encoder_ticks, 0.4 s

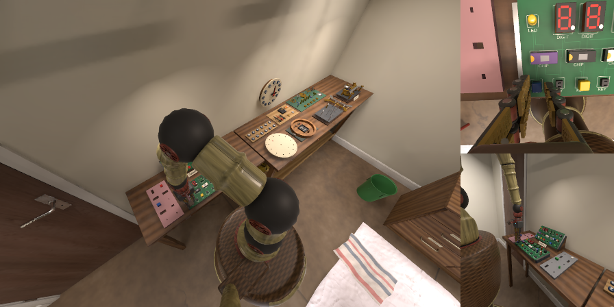R joints -18 7 48 107 0 18 19, 417 128 68, 0 0 -100, -1 -100 0, 22. Torso joints 276. Base. Camera 34 147 959, 45 -38 -81, -64 -77 0
1839,2124,2591,3268,2045,2255,2269,22,276,0,0,2048

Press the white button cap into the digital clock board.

1936,2110,2562,3262,2046,2305,2171,28,276,0,0,2048
